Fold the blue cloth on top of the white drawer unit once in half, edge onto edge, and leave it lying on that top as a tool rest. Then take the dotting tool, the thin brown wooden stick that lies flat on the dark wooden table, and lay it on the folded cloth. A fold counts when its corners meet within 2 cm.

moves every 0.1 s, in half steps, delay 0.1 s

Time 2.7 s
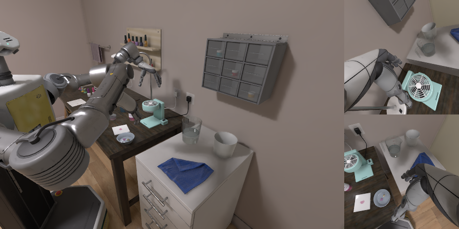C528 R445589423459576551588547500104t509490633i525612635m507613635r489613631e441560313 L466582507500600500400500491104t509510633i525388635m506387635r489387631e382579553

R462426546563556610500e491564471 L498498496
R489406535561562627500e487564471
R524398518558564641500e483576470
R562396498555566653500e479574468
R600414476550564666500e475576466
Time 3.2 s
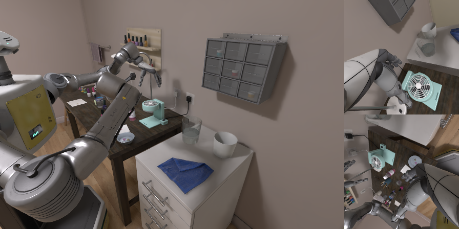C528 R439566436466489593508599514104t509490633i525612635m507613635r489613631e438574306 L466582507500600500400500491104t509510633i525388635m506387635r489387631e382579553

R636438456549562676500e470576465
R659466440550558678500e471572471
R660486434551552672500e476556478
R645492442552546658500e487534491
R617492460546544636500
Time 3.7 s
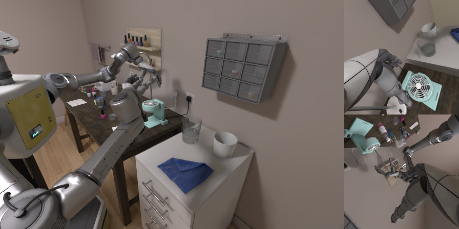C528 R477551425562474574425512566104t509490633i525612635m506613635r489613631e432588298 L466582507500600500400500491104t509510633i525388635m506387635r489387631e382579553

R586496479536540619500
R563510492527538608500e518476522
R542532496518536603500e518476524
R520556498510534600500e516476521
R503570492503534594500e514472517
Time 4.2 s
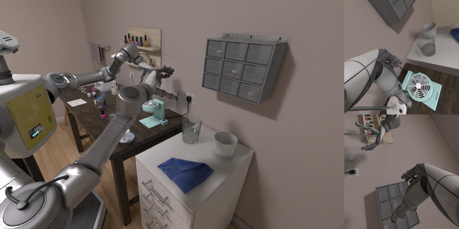C528 R501556419578539549486435575104t509490633i525612635m506613635r489613631e434584300 L466582507500600500400500491104t509510633i525388635m506387635r489387631e382579553

R490580483494536587500e512474515
R485584467490536577500e507474507
R481584454485536568500e505484506
R482582441484536560500e502496504
R482574437483534552500e500498500
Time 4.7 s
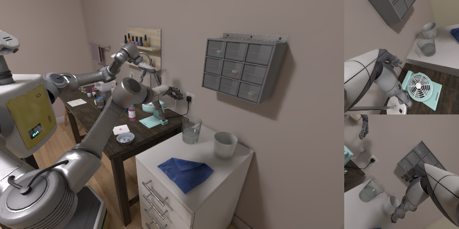C528 R498579412541587526554453570104t509490633i525612635m506613635r489613631e436578303 L466582507500600500400500491104t509510633i525388635m506387635r489387631e382579553

R480564438482532544500e500500500
R478554444482526538500
R477542452485522532500e500502500
R480530460486518523500e500500500
R481524470490512517500e500506502
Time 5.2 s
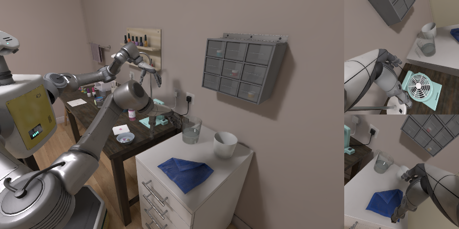C528 R492596397509599506583489555104t509490633i525612635m506613635r489613631e435578301 L466582507500600500400500491104t509510633i525388635m506387635r489387631e382579553

R488512481493508511500
R493506491497504506500
hold
hold
hold
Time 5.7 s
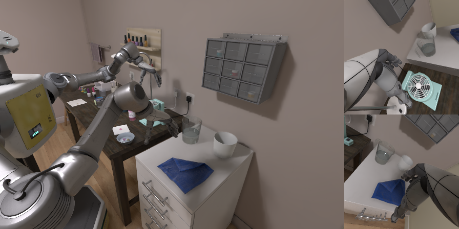C528 R489600392500600500587500550104t509490633i525612635m506613635r489613631e435579301 L466582507500600500400500491104t509510633i525388635m506387635r489387631e382579553

R498498498
hold
R498498496
R496496496
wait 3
R506508499500496500500t500503501i500497501m500497500r500497500 L498500484500502500500t500497501i500503501m500503500r500503500
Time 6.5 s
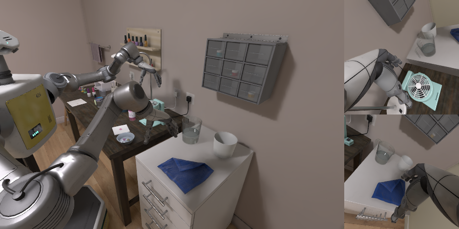C528 R489600392500600500587500550104t509490633i525612635m506613635r489613631e435578301 L466582507500600500400500491104t509510633i525388635m506387635r489387631e382579553

R514518503500492500500t501506501i500494501m500493500r500493500 L499502468t501494501i500507501m500507500r500507500
R521528506500488500500t501509500i500491500m500491500r500491500 L501504454500504500500t501491500i500509500m500509500r500509500
R523532508500484500500t502510500i500490499m500490500r500490500 L501506446500506500500t502490500i500510499m500510500r500510500
R527536507500482500500t502509500i500491499m500490500r500490500 L502506438500506500500t502491499i500509499m500510500r500510500
R529540509500482500500t502510500i500491500m500489500r500489500 L501508432500506500500t502491500i500509500m500511500r500511500
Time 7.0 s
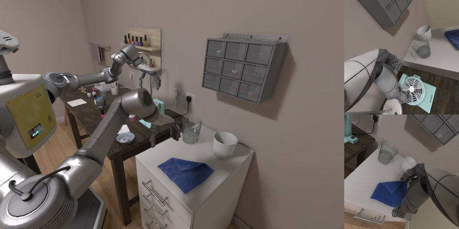C528 R494606394499600500581501558083t511501634i525600635m506601635r489601631e436581302 L466583497500600500400500494083t511499634i525400635m506399635r489399631e387580550

R533542511500482500500t502510500i500490500m500489500r500489500 L501508426500508498500t502490500i500510500m500511500r500511500e534492481
R533544511500480498500t502510500i500490500m500489500r500489500 L501508426500508498500t502489500i500511500m500511500r500511500e532482481
R533544511500480498500t502510500i500490500m500489500r500490500 L501506428500508500500t502489500i500511500m500511500r500510500e538494476
R533544511500480498500t502510500i500490500m500489500r500490500 L501508426500508500500t502490500i500510500m500511500r500510500
R533546509500480500500t502509500i500489500m500490500r500490500 L503510425500506500500t501491500i500510500m500510500r500510500
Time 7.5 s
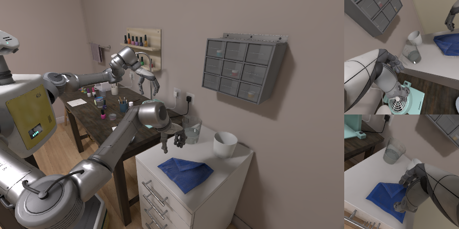C528 R503617397499600499570501572051t513517634i525584635m506583635r489584631e437586307 L467586479500600500400500501049t513482634i525417635m506417635r489416631e396578544

R531548511502480500500t501508500i500495500m500495500r500495500 L503508425500506500500t501492500i500505500m500505500r500505500
R529546509502480500500t500502500i500496500m500497500r500496500 L501508428498508500500t500498500i500504500m500503500r500504500e539486466
R527546509500480498500t500503500i500498500 L501508428498508500500t500498500e535482468
R523542508500482498500t500503500i500497500m500498500 L499508430500508498500t500498500i500502500m500502500e535492468
R519544506500484500500t501515497i499492499m500495499 L500510434500506498500t501487497i499507498m500505498
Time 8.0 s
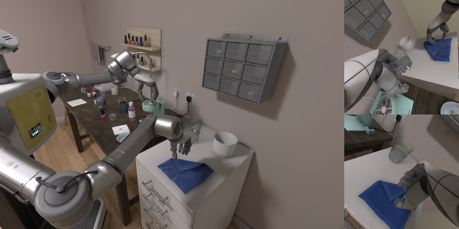C528 R511630400499600499555501583034t514525634i525575635m506575635r489575631e439591314 L468589460500600500400500507033t514475634i525425635m506425635r489425631e408577536

R515538505500484500500t500501500i501500500m500499500 L502506441500506500500t500499500i501500500m500501500
R513530505500486498500i500502500m500501500 L501502450498506500500i500498501m500499501
R508526503500490498500 L498504458
R504520504500492500500 L499502468i500499500m500499500
R502510500 L498502482500502500500
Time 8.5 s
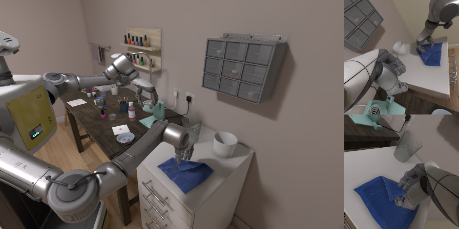C528 R515639401499600499545501589031t515528634i525574635m506574635r489575631e441595319 L469591447500600500401500512031t515473634i525425636m506426636r489425631e416578527

R500502500
R498498500
hold
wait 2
L498496500
hold
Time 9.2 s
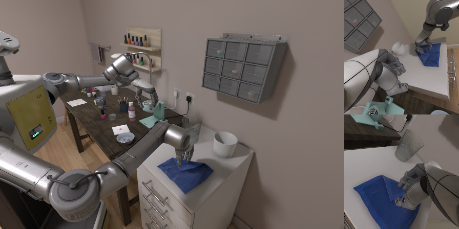C528 R515640401499600499544501590031t515527634i524574635m506574635r489575631e441595320 L469591445500600500401500512031t515473634i525426635m506426635r489425631e417578525

hold
hold
R498520500 L498498498
R498540502
R498548502
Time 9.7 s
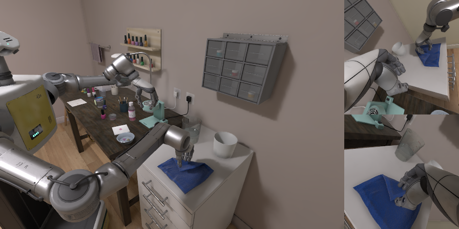C528 R515643401499600499544502590031t515527634i524574635m506574635r489575631e441596320 L469591445500600500401500512031t515473634i525426635m506426635r489425631e417578525

R498542500
R498532500
R498522500
R498512500
hold
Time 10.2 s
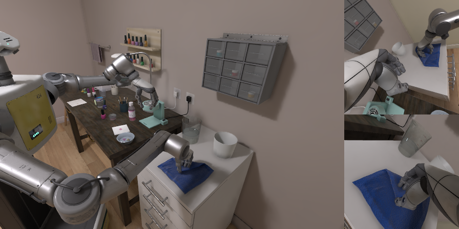C528 R515652402499600499544501590031t515527634i524574635m506574635r489575631e440601322 L469591445500600500401500512031t515473634i525426635m506426635r489425631e417578525

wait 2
R498502498
R498504498
Ri501501500
Ri501501501
Rm500501501
hold
Rt500501500i500498500m500499500r500498500
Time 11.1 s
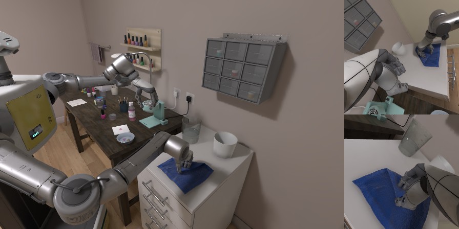C528 R515653402499600499544501590031t515527634i525574636m506575635r489575631e439602322 L469591445500600500401500512031t515473634i525426635m506426635r489425631e417578525

R498500502t501504500i500495500m500495500r500495500
R498496504i500494500r500495500
R500496504t501504500i500494500m500495500r500495500e505488510
R500496504t501503500i500494500m500495500r500495500e503492510
R500496504t501503500i500494500m500495500r500495500
R498498504t501503500i500494499m500495500r500495500
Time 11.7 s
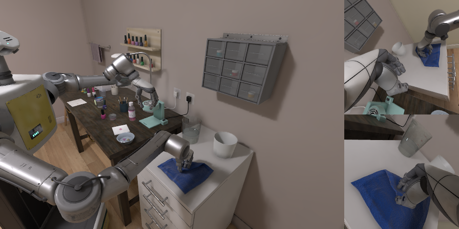C528 R516652402499600499544501590019t516532634i525567636m506568635r489568631e440600323 L469591445500600500401500512031t515473634i525426635m506426635r489425631e417578525

R500498504t501504500i500493499m500495500r500495500
R500498504i500494500m500495500r500495500
R501498506t501504500m500495500r500495500
R501498506t501504500i500495500m500495500r500495500
R501498506t501504500i500494499m500495500r500495500
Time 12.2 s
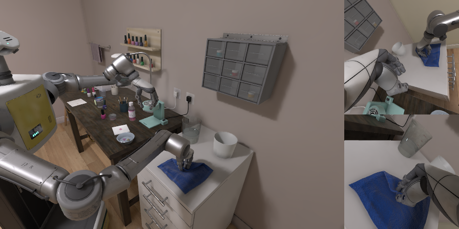C528 R516652404499600499544501590006t516536634i525558636m506560636r489560631e440601324 L469591445500600500401500512031t515473634i525426635m506426635r489425631e417578525

R500498504t501505500i500494499m500494500r500495500
Rt500502500m500494500r500495500
Rt501506499i499497499m500497499
R498498500t502514496i498494497m500495497
R498494500t502520494i497491496m499494496
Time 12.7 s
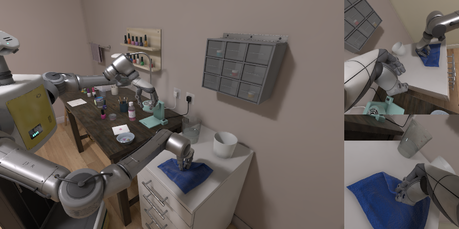C528 R517652405499600499544501590004t516535636i526553635m507556637r489552632e441600325 L469591445500600500401500512031t515473634i525426635m506426635r489425631e417578525

R498478504t503521493i497491496m499493496
R501458512t503521494
R502444522t502521494
R503442528t502521494
R505448532t502521493
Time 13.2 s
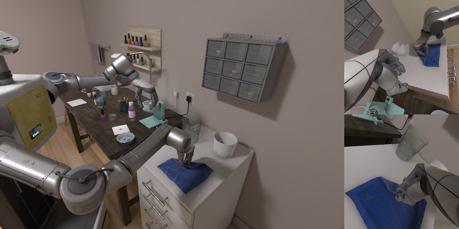C528 R517645407499600499544501590002t516536636i525552635m506557637r489552632e442597327 L469591445500600500401500512031t515473634i525426635m506426635r489425631e417578525

R505460528t502521493
R502476518t502521493
Rt502521493
Rt502521493
R498498498t502521493
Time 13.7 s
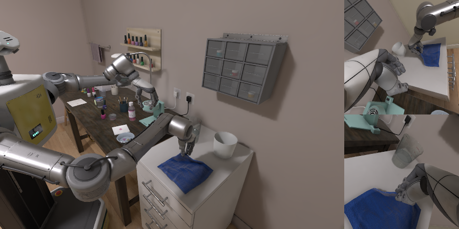C528 R519637413499600499544502590002t516536635i525552635m506557637r489552632e444593332 L469591445500600500401500512031t515473634i525426635m506426635r489425631e417578525

Rt502521493
R501498506502498498500t502521493
R503500526504490498500t502521493
R504504544506480497500t502521493
R505516556508474497500t502521493
R507530556510472497500t502521493
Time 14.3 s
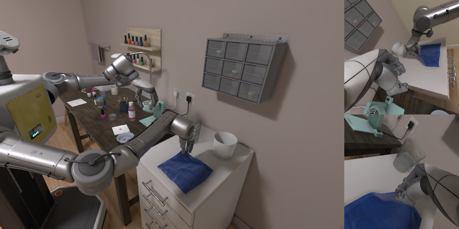C528 R520638419500600502535498594002t516536635i525552635m506557637r489552632e445593337 L469591445500600500401500512031t515473634i525426635m506426635r489425631e417578525

R507540548510474497500t502521493
R504542536510476497500t502521493
R500540524508480497500t502521493
R498532516506484497500t502520494
R497516506t502520494
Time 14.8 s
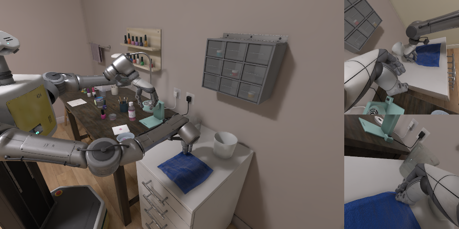C528 R522649430501600510514490599002t516536635i525552635m506557637r489552632e445595354 L469591445500600500401500512031t515473634i525426635m506426635r489425631e417578525

Rt502520494
Rt502521493
Rt502521493
Rt502521493
Rt502521494
Rt502521494
R494496499t502521493
Rt502521493
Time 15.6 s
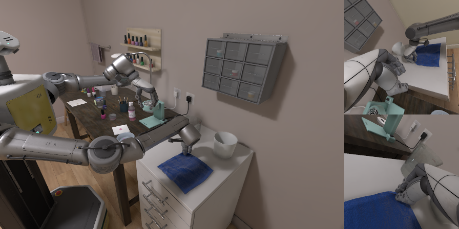C528 R522650430501599510512490599002t516536636i525552635m506557637r489552632e445595357 L469591446500600500401500512031t515473634i525426635m506426635r489425631e417578525

Rt502521493
Rt502521493
Rt502521493
Rt502516495i499495498m500495497r500503500
Rt500504497i501510502m500505498r500512501
Rt499493498i501519501m500514499r500518501
Rt498490499i500521501m500514499r500518500
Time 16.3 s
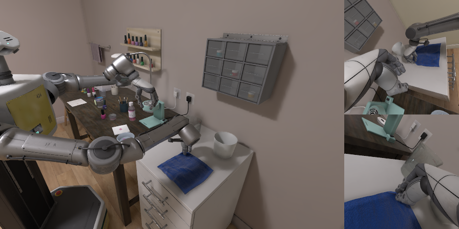C528 R521650430501599510512490599005t516537634i525556636m506561636r489559632e445595357 L469591445500600500401500512031t515473634i525426635m506426635r489425631e417578525

Ri499518499m500512500r500512499
Ri499508499
Ri500502499m500502500
Ri500499499
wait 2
R495496507512502497500
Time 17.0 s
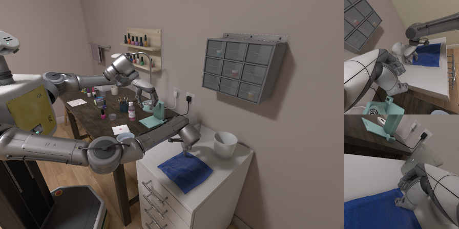C528 R521650431501599510512490599032t515526634i525575635m506575635r489575631e445595357 L469591445500600500401500512031t515473634i525426635m506426635r489425631e417578525

R492496521526504495500
R491496527534506495500 L505506485500496498500
R491492529536508494500e488540477 L513516467500492498500e520500474
R491472511526506495500 L523528444500488500500e532488457
R491448487 L533538424500484498500e542496438
